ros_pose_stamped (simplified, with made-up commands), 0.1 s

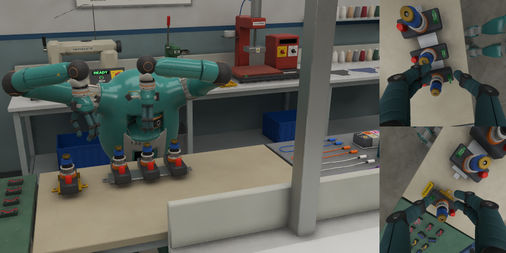R 420 -272 180, 0 0 -100, 77 64 0, 44, tips 0 -31 145, 12 30 146, -12 30 147. L 409 -35 180, 1 0 -100, -96 29 -1, 42, tips 0 30 145, 12 -30 147, -12 -29 146. Base. Camera 1867 -319 688, -90 28 -33, 30 96 -1
right_pose: {position: {x: 0.4198, y: -0.2722, z: 0.1797}, orientation: {x: -0.423, y: -0.906, z: 0.000, w: 0.002}}
right_gripper: {position: 0.0435}
right_thumb: {thumb_x: 0.0000, thumb_y: -0.0308, thumb_z: 0.1455}
right_index: {index_x: 0.0115, index_y: 0.0297, index_z: 0.1463}
right_middle: {middle_x: -0.0115, middle_y: 0.0300, middle_z: 0.1469}
left_pose: {position: {x: 0.4086, y: -0.0345, z: 0.1801}, orientation: {x: -0.595, y: 0.804, z: -0.003, w: 0.001}}
left_gripper: {position: 0.0424}
left_thumb: {thumb_x: 0.0000, thumb_y: 0.0301, thumb_z: 0.1454}
left_index: {index_x: 0.0115, index_y: -0.0297, index_z: 0.1471}
left_middle: {middle_x: -0.0115, middle_y: -0.0292, middle_z: 0.1461}
base: {forward: 0.0000, left: 0.0000, turn_left: 0.000}

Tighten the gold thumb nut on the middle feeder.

right_pose: {position: {x: 0.4196, y: -0.2722, z: 0.1797}, orientation: {x: -0.423, y: -0.906, z: 0.000, w: 0.002}}
right_gripper: {position: 0.0438}
right_thumb: {thumb_x: 0.0000, thumb_y: -0.0307, thumb_z: 0.1454}
right_index: {index_x: 0.0115, index_y: 0.0301, index_z: 0.1464}
right_middle: {middle_x: -0.0115, middle_y: 0.0305, middle_z: 0.1469}
left_pose: {position: {x: 0.3913, y: -0.0266, z: 0.1813}, orientation: {x: -0.638, y: 0.770, z: -0.004, w: 0.001}}
left_gripper: {position: 0.0433}
left_thumb: {thumb_x: 0.0000, thumb_y: 0.0310, thumb_z: 0.1456}
left_index: {index_x: 0.0115, index_y: -0.0299, index_z: 0.1470}
left_middle: {middle_x: -0.0115, middle_y: -0.0297, middle_z: 0.1460}
base: {forward: 0.0000, left: -0.0001, turn_left: 0.000}
